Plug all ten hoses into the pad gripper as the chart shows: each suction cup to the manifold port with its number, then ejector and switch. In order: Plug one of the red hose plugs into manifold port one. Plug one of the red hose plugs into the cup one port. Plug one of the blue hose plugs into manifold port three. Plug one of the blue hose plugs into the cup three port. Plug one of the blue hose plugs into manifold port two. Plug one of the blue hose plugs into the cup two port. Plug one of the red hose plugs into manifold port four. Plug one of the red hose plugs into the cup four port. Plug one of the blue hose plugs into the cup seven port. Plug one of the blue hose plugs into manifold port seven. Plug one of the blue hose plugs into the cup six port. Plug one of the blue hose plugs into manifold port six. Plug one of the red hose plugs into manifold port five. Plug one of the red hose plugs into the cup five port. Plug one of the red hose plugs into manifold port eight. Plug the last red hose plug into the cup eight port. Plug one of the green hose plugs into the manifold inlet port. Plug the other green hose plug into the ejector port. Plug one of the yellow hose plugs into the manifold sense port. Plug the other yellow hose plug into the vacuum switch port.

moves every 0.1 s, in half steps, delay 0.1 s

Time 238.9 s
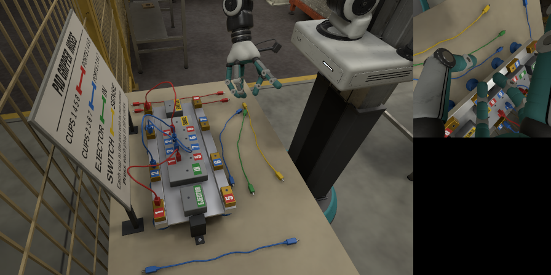C547 R532617407515582445407494465036t500474646i612464630m515521646r485521646l387463629e576480450

B494546500
B494551500
B494553500
B494552499
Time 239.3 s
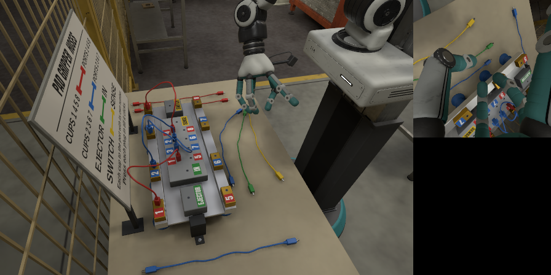C547 R539617387515582445407494465036t500474646i612464630m515521646r485521646l387463629e583480433

B494548499
B495541500
B496531500
B498520500
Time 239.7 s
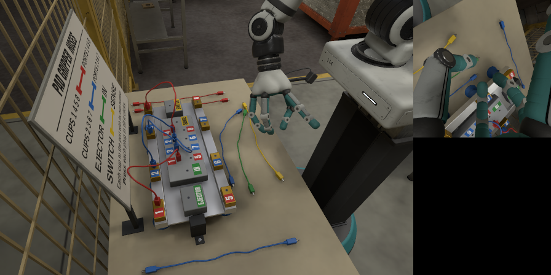C547 R546617369515582445407494465036t500474646i612464630m515521646r485521646l387463629e590480413

hold
hold
hold
hold
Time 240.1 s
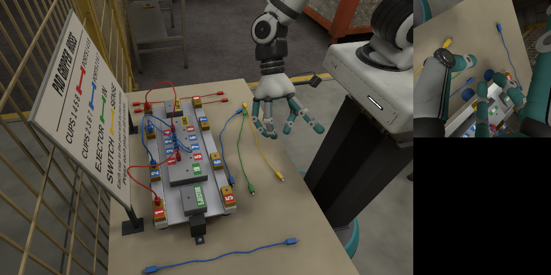C547 R547617366515582445407494465036t500474646i612464630m515521646r485521646l387463629e591480409

hold
hold
hold
hold
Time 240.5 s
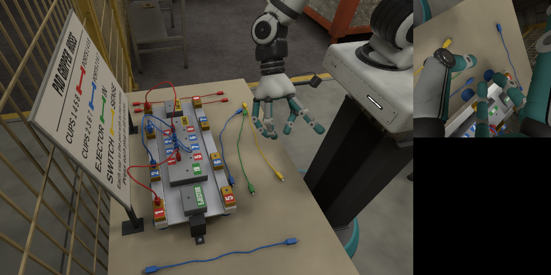C547 R547617366515582445407494465036t500474646i612464630m515521646r485521646l387463629e591480408

R498502512503498500500
R497506523507496498500
R494510539513492493500
R490516554519488492500
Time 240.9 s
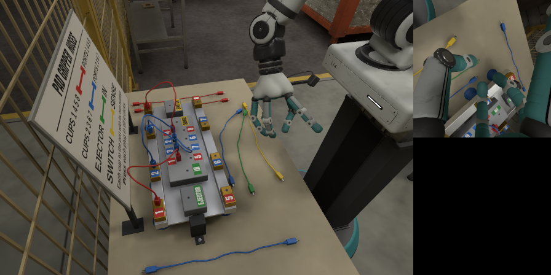C547 R546618369518584448407496463036t500474646i612464630m515521646r485521646l387463629e591480409

R486522568523484490500
R485524575527482489500
R484524580530482488500
R484524580530482488500
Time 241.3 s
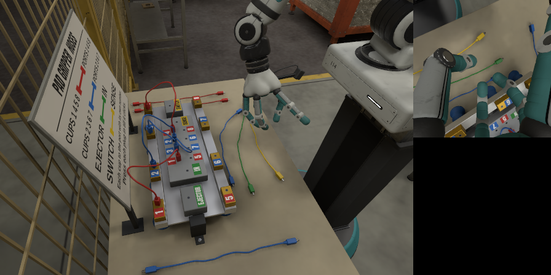C547 R544623384530589466413511453036t500474646i612464630m515521646r485521646l387463629e584483410

R486524581530482488500
R487524580532482490500
R487524580532480490500
R484524580530480488500
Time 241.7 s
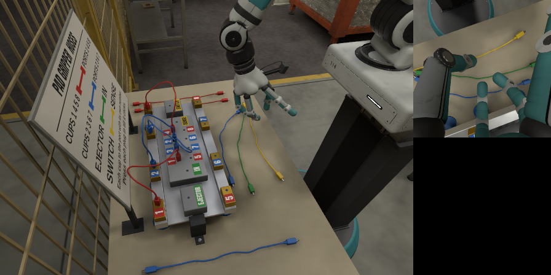C547 R541629401540591490421529446036t500474646i612464630m515521646r485521646l387463629e576488411

R484524580530482488500
R486524581530482488500
R487522580530480488500
R487524580530480488500
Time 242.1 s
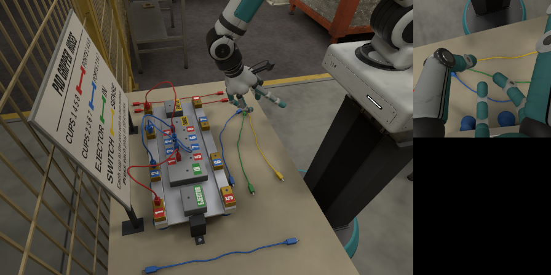C547 R538634419548586515432548444036t500474646i612464630m515521646r485521646l387463629e567495412

R488528575532482490500
R489534571532482490500
R490546564527482489500
R491556555523484490500
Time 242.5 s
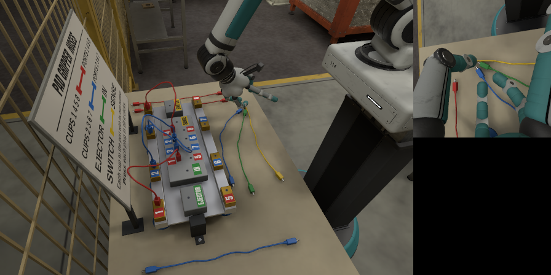C547 R535640435552576539444565448036t500474646i612464630m515521646r485521646l387463629e557504412

R494562542518488494500
R497560529513492497500
R500546516
R502530507
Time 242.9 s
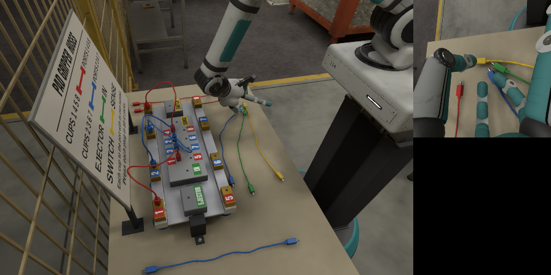C547 R534653444552569551451573452036t500474646i612464630m515521646r485521646l387463629e548517413

R503514503
hold
hold
hold
R500508500501498498500
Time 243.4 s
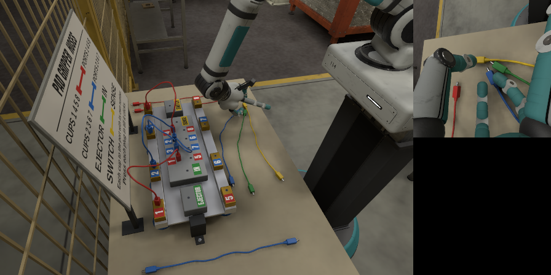C547 R534656444552569551451573452036t500474646i612464630m515521646r485521646l387463629e546521413

R500520500503498497500
R500526500
R502524501
R502516501
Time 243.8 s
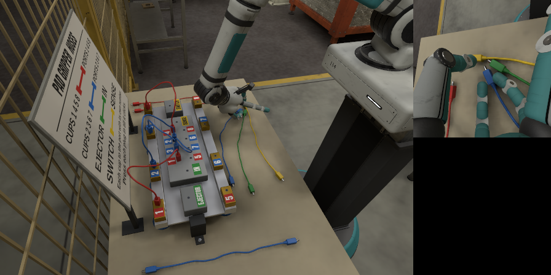C547 R534660444553567552453574452036t500474646i612464630m515521646r485521646l387463629e544525412

R502510501502500501500t500501500i501500499m500499500r500499500
R502508501t500504500m497497500r502497500
R501508498r502498501
Rt500504500m497499501r502498501
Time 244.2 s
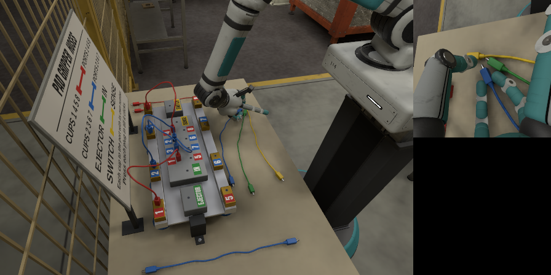C547 R533662444552567553452574453029t500476646i611464631m514516646r486517646l387463629e543527412

Rt500504500m497499501r502501501
Rt500504501m500503501r500503501
Rt500504500
Rt500505500m500504500
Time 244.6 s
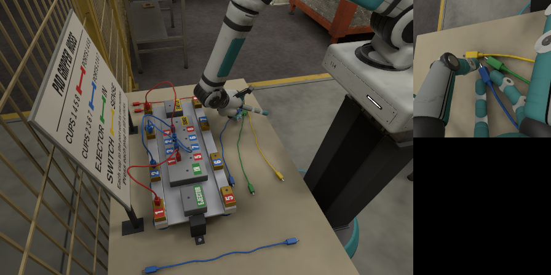C547 R533662443552567553452574453023t500481647i611464631m513514646r486515646l387463629e543527412

R503502503t500505500
Rt500505500
Rt500505500
Rt500505500
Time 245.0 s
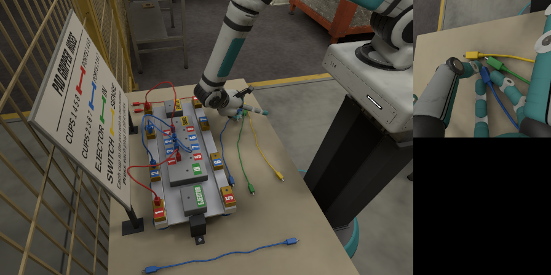C547 R533662444552567553452574453020t500487647i611464631m513515646r486515646l387463629e543527412

Rt500505500
Rt500505500
Rt500501499m499502501r502501500
Rt500494500i503499497m494496501r506496501
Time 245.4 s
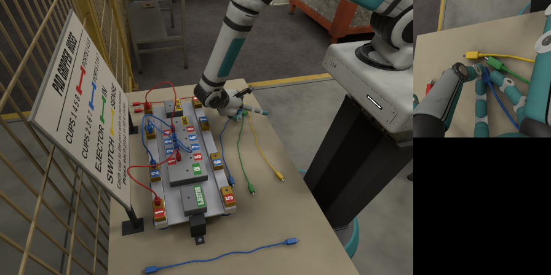C547 R533662444552567553452574453016t500493647i611464631m513515646r486515646l387463629e543527412

Rm493495501r507495501
Rm492496500r507496500
R503498503m492497499r508497499
R503494503m492498498r508498498
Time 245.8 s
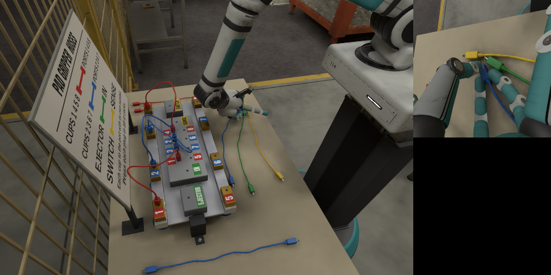C547 R533663444552567553452574453015t500486647i612464630m512511648r488511648l387463629e543527412

R503488503m491499497r509498497
R502476501m490499497r510499497
R502464501m490499497r510499496
R502454501m489499496r511499495
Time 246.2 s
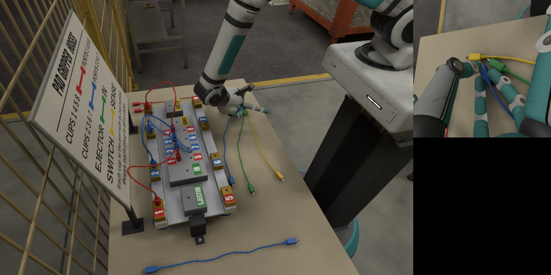C547 R533659444552567553452574453015t500486647i612464630m512511648r488511649l387463629e543525412

R503452500r512499495
R503468500m488499495r512499495
Rm487500495r513499495
R500498503
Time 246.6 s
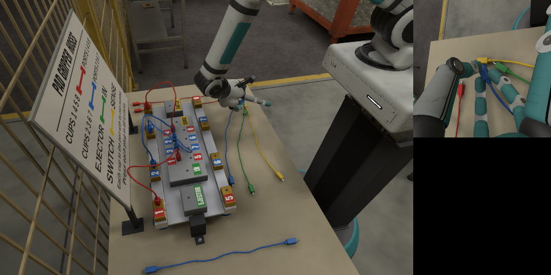C547 R534651444552567553452574453015t500486647i612464630m512511648r488511648l387463629e547518412

Rm486500495r514499495
R502498501m486500494r515499494
Rm485499494
R504494498m484499494r516499494
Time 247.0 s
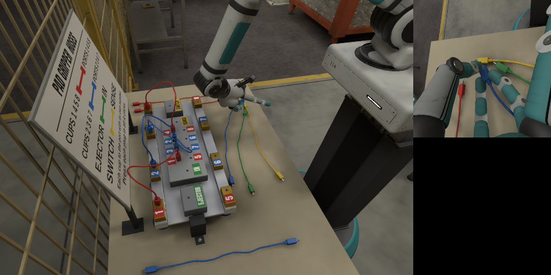C547 R533651444552567553452574453016t500486647i612464630m512512647r488512647l387463629e547519412

R508484496497498500500
R513472493490496502500m483499494r517498494
R520462488482494506500
R523454485477490510500m482499494r518498494
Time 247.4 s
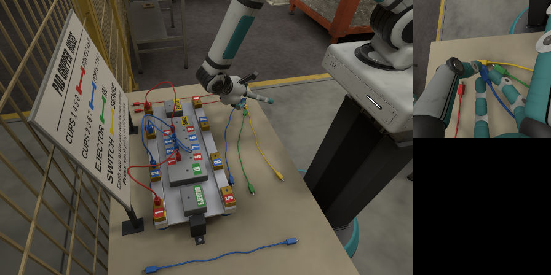C547 R535648442550570551453571448016t500486647i612464630m512512647r488512647l387463629e549515412

R523450485471488510500m482498494r518497493
R523452485468486510500m481498493r519497492
R521454486467486512500r520497492
R521454486467486512500m480497492
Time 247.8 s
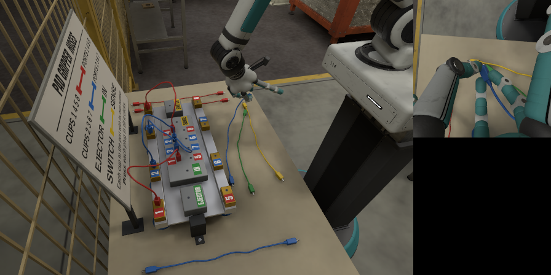C547 R539638438540583539453555430016t500486647i612464630m512513648r488513648l387463629e562499413

R523454488466486511500r521496491
R521454486466486511500m479497492
R520454488466486511500m478496491
R522454489467486512500r522496490
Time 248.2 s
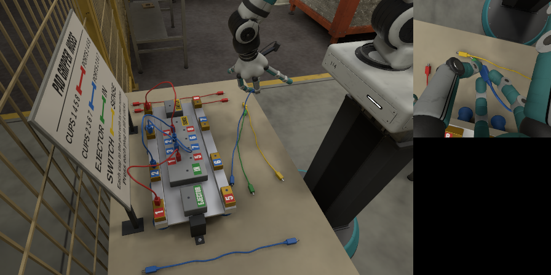C547 R543629435528594520458531415016t500486647i612464630m511513648r488513648l387463629e579486417

R523456488467486512500r523495490
R523456488466486511500m477496490
R521456486467486509500r524495489
R520456488466486511500m476496490
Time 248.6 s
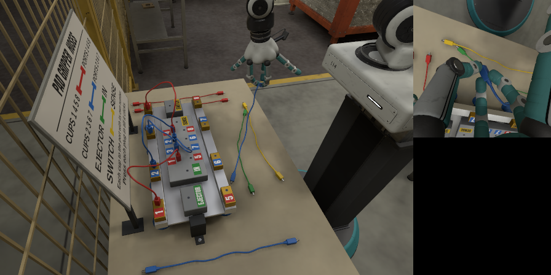C547 R547620431519598499465506406016t500486647i612464630m511513648r489513648l387463629e595479419

R520456488466486511500m476496489
R522456489467486512500m475495489r525495488
R521456486467486512500
R521456486466486511500m475495488
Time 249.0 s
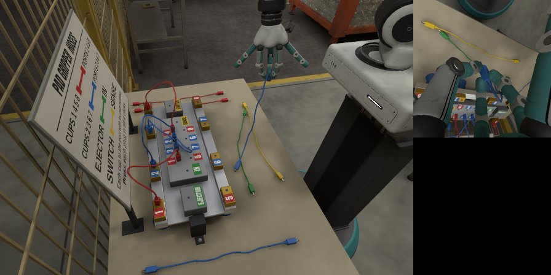C547 R551610427511597477476480405016t500486647i612464630m511512648r489513648l387463629e608475419

R520458488466484511500m474495488r526494487
R520458488466484511500r527494487
R520458488466486511500m474495487r527494486
R516462487468486510500m473495487
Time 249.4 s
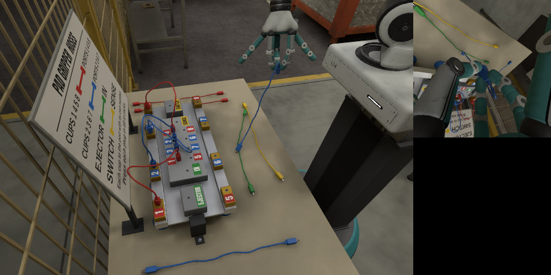C547 R555601423506589455489455411015t500486647i612464630m511512648r489512648l387463629e615474418

R510466485468486510500m473495486r528494486
R495478481472488509500m472495486
R473494473477490507500r529494485
R448512466485494503500m472495486
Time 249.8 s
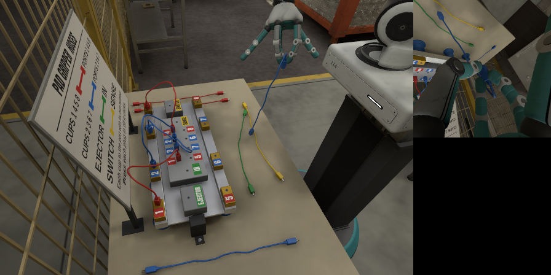C547 R556595419505578438501437422015t500486647i612464630m511512647r489512647l387463629e615474419

R426526461493498502500
R413536461m471495485r530494484
R408540464499500502500
R406546470m470495485
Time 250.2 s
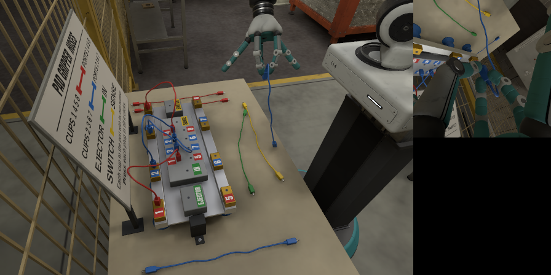C547 R540601411506575434503434425015t500486647i612464630m511512647r489512647l387463629e601477424

R405550474m470495484r531493483
R408554477
R414560479m469495484r532493483
R419566483m469495483r532493482
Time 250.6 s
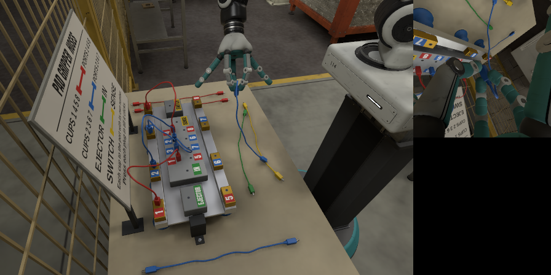C547 R519612405506574433504433426015t500486647i612464630m511512647r489512647l387463629e581486427

R424572489
R432574499m468495483r533493482
R444570506
R458556510m467495482r533493481
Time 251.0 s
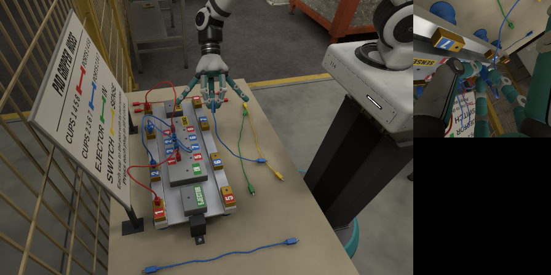C547 R504627404506574433504433426015t500486647i612464630m511512647r489512647l387463629e564499429

R475536508r534493481
R489518507
R497506503m466495482
Rr535493480
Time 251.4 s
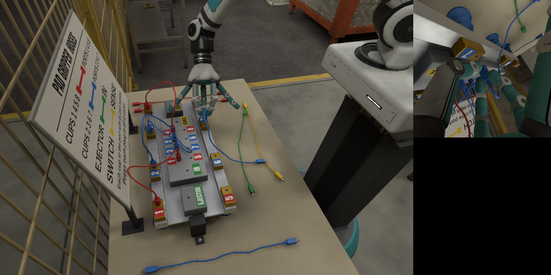C547 R499634405505574433504433426015t500486647i612464630m511512647r489512647l387463629e557507431

Rm466495481
Rm465495481
R503502500r536493479
R504510498497500500500
R503514497496500499500m464495480
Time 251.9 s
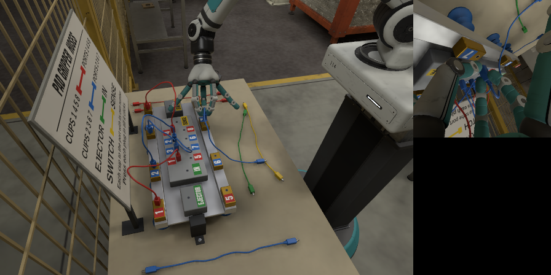C547 R498635405505575434504433425015t500486647i612464630m511512647r489512647l387463629e557508431

R501512498r537493478
R502508501
R503508503
R503510500m463495479r538492477
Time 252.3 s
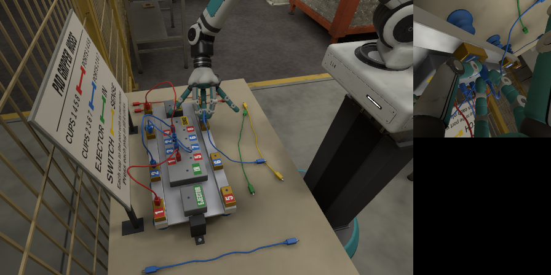C547 R499637405505573432503432427015t500486647i612464630m511512647r489512647l387463629e555510432

R503510500m463494479
R503510500
hold
Rr538491477
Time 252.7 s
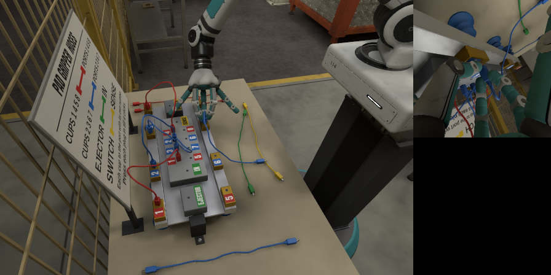C547 R499639405505573432503432427015t500486647i612464630m511512647r489512647l387463629e554511432

hold
Rm463493478r538491476
R504508498
R505512497r538490476
R505516497m462492478
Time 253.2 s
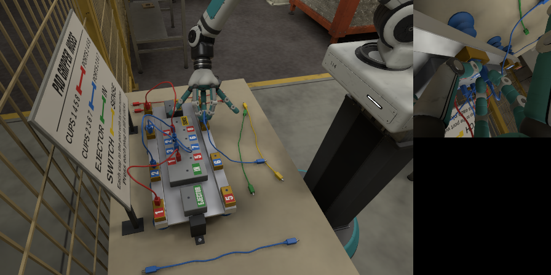C547 R499639405505573432504431427015t500486647i612464630m511512647r489512647l387463629e554511432

R507518495
R507520495t500499500
R505518497m462492477r539490475
Rt500495502r539489475
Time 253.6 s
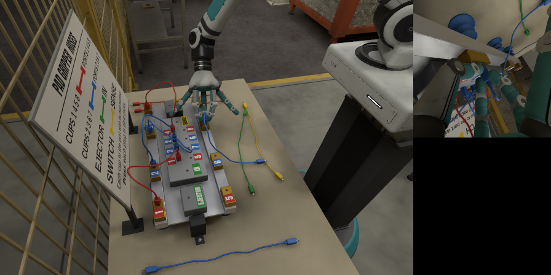C547 R499640405505573432504431427013t500490645i612464630m511512647r489512647l387463629e554512432

R506516499t500494503
R506512499t500493503
R504504498t500492503r539488474
R504500498t500492504m462491477
Rt500492504
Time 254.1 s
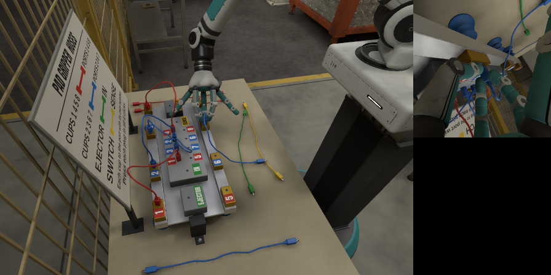C547 R499640405505573432503431427013t500489645i612464630m511511647r489512647l387463629e554512432

Rt500492504m462492477
Rt500492504
Rt500491504
Rt500497502i501500499m486498495r515497494l500501500
R502502501t500499501i500499500m494500498r507499498l501501501
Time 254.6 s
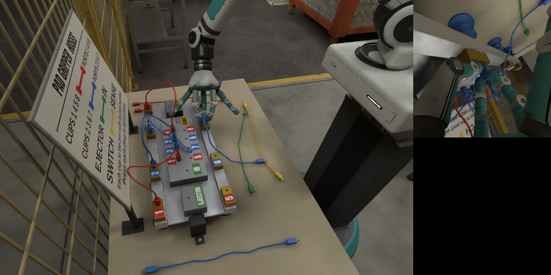C547 R499640405505573432504432427013t500487645i612464630m511511647r489511647l387463629e554512432

Ri499500500m496500499r504500499
Rm496500499l500499500
Rt500497501r504500499l499499499
Rt500494501i502500499m498503499r502502499
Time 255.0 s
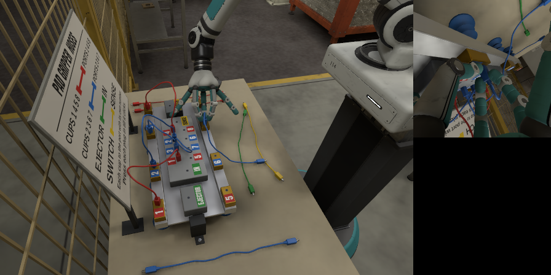C547 R499640405505573432503432427015t500488645i610464631m512512647r488512648l390464631e554512432

Rt500490501m500506499r500505499l498500498
Rt500489501i501500499m501507499r499506499l498500498
Rt500488503m501507500r499507500
Rt500487504i500500499m500505500r500506500l498499499
